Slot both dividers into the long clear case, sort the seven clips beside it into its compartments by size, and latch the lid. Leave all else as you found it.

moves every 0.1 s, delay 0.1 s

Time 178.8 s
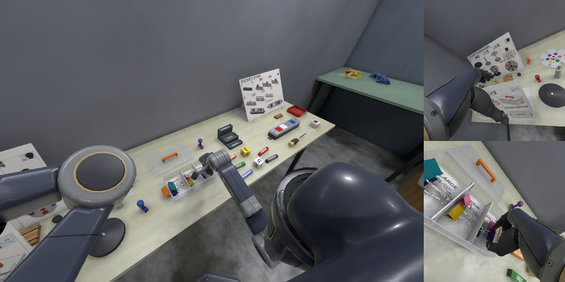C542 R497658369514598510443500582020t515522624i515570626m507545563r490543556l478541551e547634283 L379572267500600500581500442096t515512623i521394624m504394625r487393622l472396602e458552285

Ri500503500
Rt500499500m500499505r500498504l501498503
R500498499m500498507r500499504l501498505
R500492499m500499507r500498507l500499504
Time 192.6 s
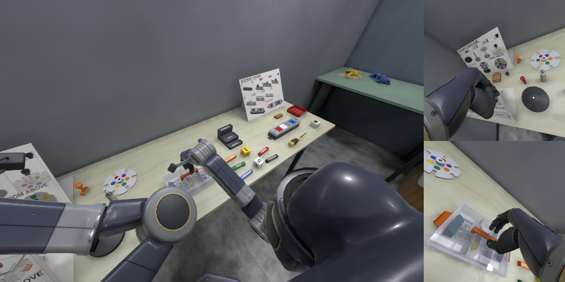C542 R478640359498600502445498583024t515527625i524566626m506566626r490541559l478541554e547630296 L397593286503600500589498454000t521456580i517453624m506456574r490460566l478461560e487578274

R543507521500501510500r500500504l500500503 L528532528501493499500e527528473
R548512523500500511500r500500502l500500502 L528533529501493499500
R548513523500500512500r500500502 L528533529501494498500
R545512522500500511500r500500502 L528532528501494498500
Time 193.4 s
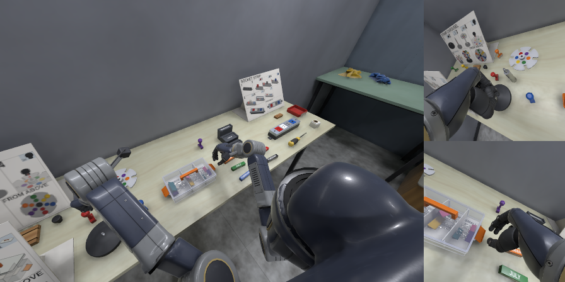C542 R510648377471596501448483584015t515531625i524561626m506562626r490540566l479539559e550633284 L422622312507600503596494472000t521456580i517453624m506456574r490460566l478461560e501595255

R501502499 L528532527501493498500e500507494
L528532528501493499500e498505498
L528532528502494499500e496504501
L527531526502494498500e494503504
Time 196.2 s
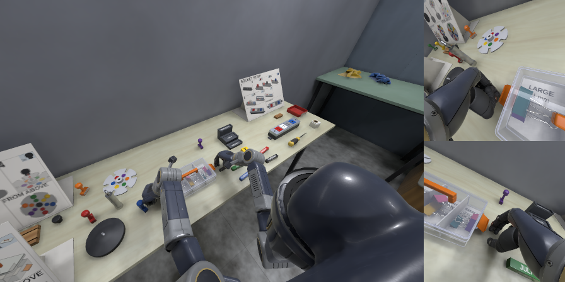C542 R511661376470595501449483584015t515532625i524561626m506562626r490540566l479540559e548634280 L444660334510599507599491489000t521456580i517453624m506456574r490460566l478461560e495604254

R495498495 L500499500
R497496497 L501499500
R498494498 L503499501
R498491498 L504499502
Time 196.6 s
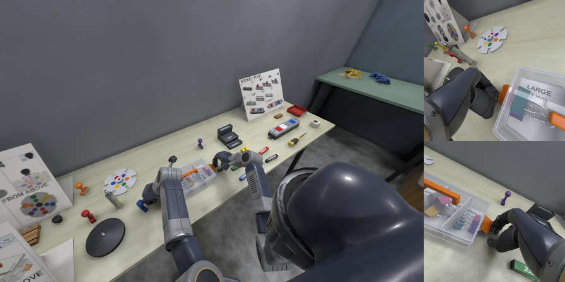C542 R508660375470595501449483584015t515532625i524561626m506562626r490540566l479540559e547634279 L444660335510599507599491489000t521456580i517453624m506456574r490460566l478461560e495603254

R499489499 L504499502
R504493501 L505500502
R508499504 L505499502
R508505504i500500499 L503495501
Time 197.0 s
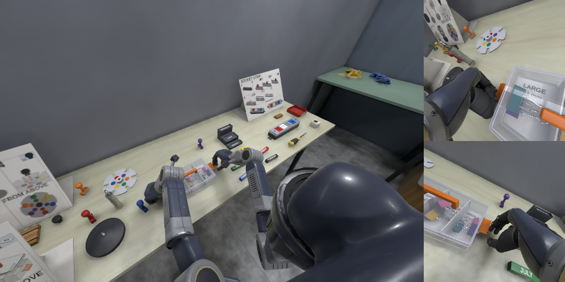C542 R509657375470595501449483584015t515532625i524561626m506562626r490540566l479540559e548634280 L446660336510599507599491489000t521456580i517452625m506456574r490460566l478461560e495603255

R506508503 L501491500e503493503
R503505501 L501488499i500499500
R501501499i500500501 L500488499
R499499498 L497495497
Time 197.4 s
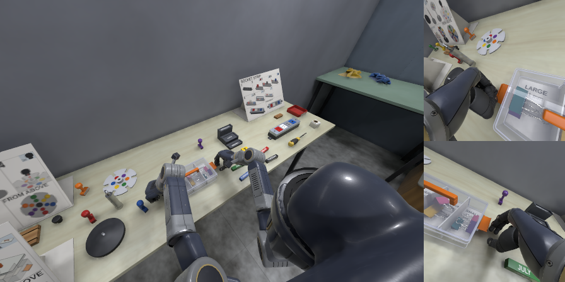C542 R511660377470595501449483584015t515532625i524561625m506562626r490540566l479540559e548634281 L447657337510599507599491489000t521456580i517453624m506456574r490460566l478461560e496601255

R497499497 L496503496i500498501
R494500496 L499507498500499500500
R493500495 L503507501i500498501
R494499495 L504504501
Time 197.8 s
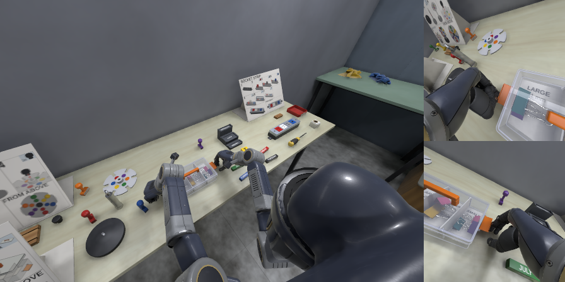C542 R510660376470595501449483584015t515532625i524561626m506562626r490540566l479540559e548634280 L446658336510599507599491490000t521456580i518453624m506456574r490460566l478461560e495601255

R496499496t500501499 L503500501
R497497496i500501499 L503496501
R497494496 L502494501i500504499
R496492496i501502500 L503492501
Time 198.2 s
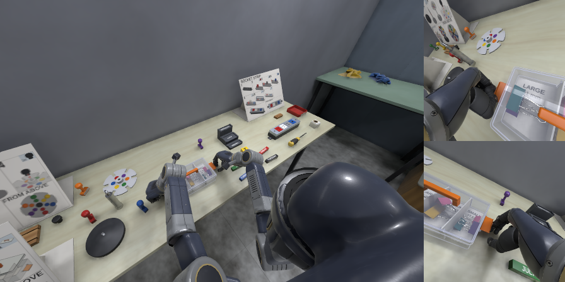C542 R509659375470596502449483585013t515533624i523560625m506562626r490540566l479540559e547634279 L447658337510599507599491490000t521456580i517447626m506456574r490460566l478461560e495601256

R495491496500499500500 L504490501
R494491495 L506491502i501507498
R494493495 L506492502i501507498
R495495496 L504494502
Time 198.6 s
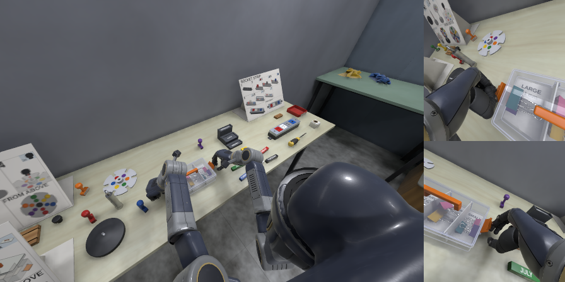C542 R508656374470595501449483584014t515533624i524562625m506562626r490540566l479540559e547634280 L448655338510599507599491490000t521456580i517452625m506456574r490460566l478461560e496600256

R494496495 L505496503
R493497495 L506497503
R494498495 L506498502i500503499
R496499496
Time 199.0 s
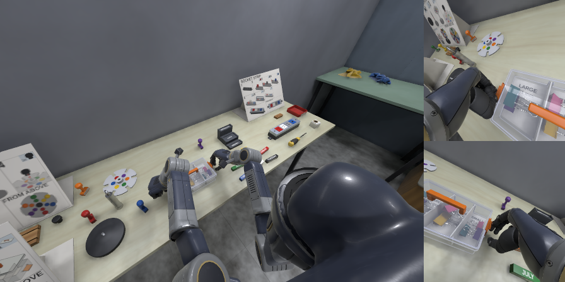C542 R506655373471596502449483584014t515533624i524562625m506562626r490540566l479540559e546634279 L451654339510599507599491490000t521456580i517451625m506456574r490460566l478461560e496599257

R496499496
hold
Li501507498
R497499497 L502499500
R501496499i502501501 L499496498i501508497
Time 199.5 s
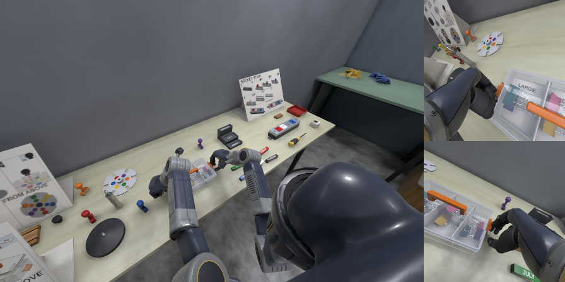C542 R505655373471596502449483585014t515533624i523561625m506562626r490540566l479540559e546634278 L451654339510599507599491490000t521456580i517449625m506456574r490460566l478461560e496599257

R504492502 L496491495i501509497
R505482502e510497511 L495482495e506493500
R505472500t500495500i501504500m500504499 L497472495i501506498e508488502
R509463497t500487500i500513499m500512499 L499463490i501504498e511487499
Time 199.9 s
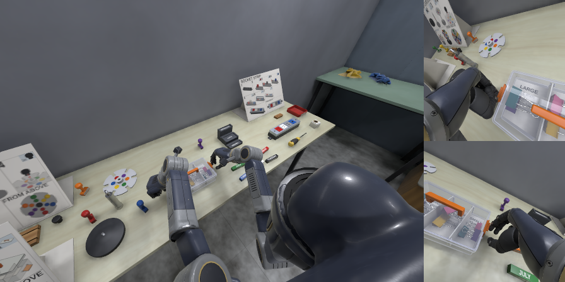C542 R507651374470596501449483584014t515533624i525562626m506562626r490540566l479540559e548634281 L449650338510599507599491490000t521456580i518454624m506456574r490460566l478461560e497598256

R513459494t500482500i499517499m500517499 L499460485i500499500e512489495
R515461492m500514500 L500462482i499496501e512489494
R514467492i499506500 L500467483i499494502e511490495
R510475494 L500476487i499496502
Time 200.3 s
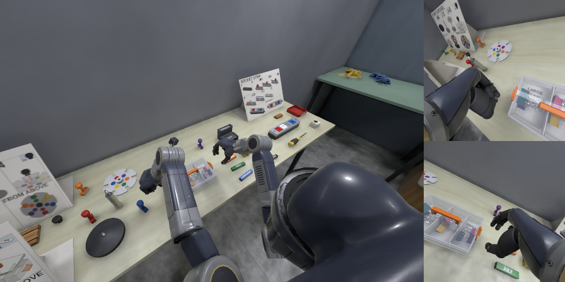C542 R512635372470596502449483584046t515517624i524578625m506577625r490540566l479540559e552632286 L449634333510599507599491490000t521456580i518456623m506456574r490460566l478461560e503593255

R506484496 L500484491
R503492498 L500492495
hold
R500499498
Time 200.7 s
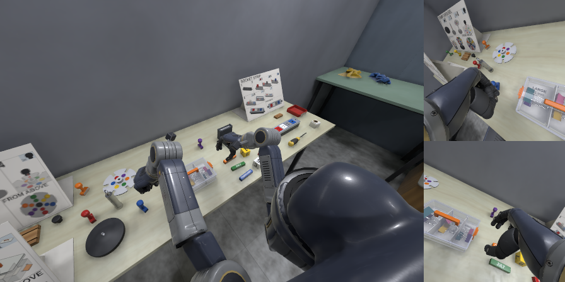C542 R515627371470596501449483584050t515514624i524579625m506580625r490540566l479540559e555631290 L449626329510599507599491490000t521456580i517452625m506456574r490460566l478461560e505590253

hold
hold
hold
hold
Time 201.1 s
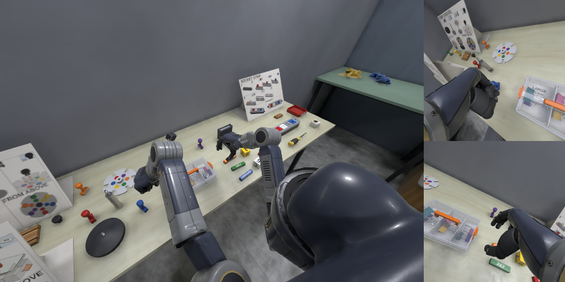C542 R515627370470596501449483584050t515514624i524579625m506580625r490540566l479540559e555631289 L449626329510599507599491490000t521456580i517452625m506456574r490460566l478461560e505590254

hold
hold
hold
hold
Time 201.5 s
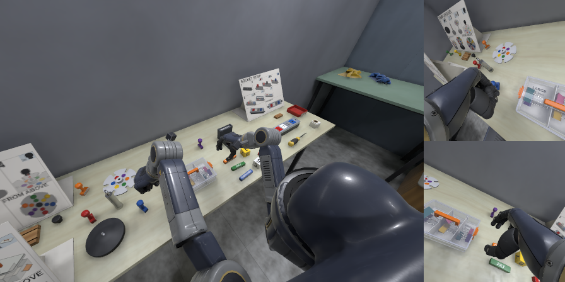C542 R515627370470596501449483584050t515514624i524579625m506580625r490540566l479540559e555631289 L449626329510599507599491490000t521456580i517452625m506456574r490460566l478461560e505590253

hold
hold
hold
hold
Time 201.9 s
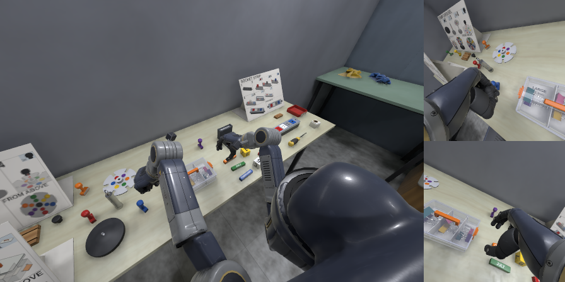C542 R515627370470596501449483584050t515514624i524579625m506580625r490540566l479540559e555631289 L449626329510599507599491490000t521456580i517452625m506456574r490460566l478461560e505590253

hold
hold
hold
hold
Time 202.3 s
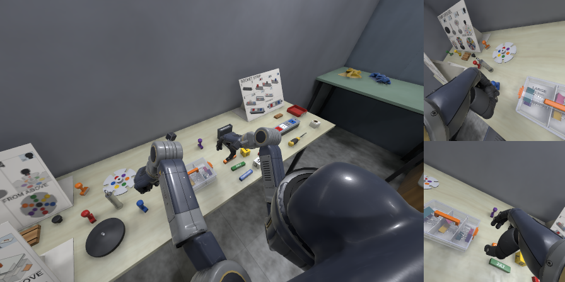C542 R515627370470596501449483584050t515514624i524579625m506580625r490540566l479540559e555631289 L449626329510599507599491490000t521456580i517452625m506456574r490460566l478461560e505590253

done
